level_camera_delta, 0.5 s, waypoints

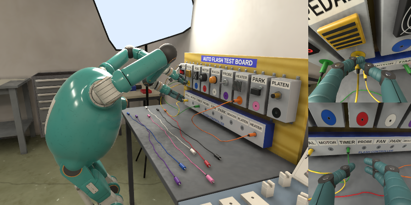R 161 319 1304, 85 51 11, 20 -11 -97, 20, tips 0 -19 145, 12 18 146, -12 19 146. L 217 254 1515, 75 54 39, 22 34 -91, 0, tips 0 6 142, 12 4 143, -12 -15 146. Base. Camera 462, 0 25 97, 100 2 0

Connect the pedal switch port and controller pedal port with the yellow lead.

R501501501500500500501t500500500i500500500m500500500 L514502506500500500500t500475484i500516490m500526488 B500500500
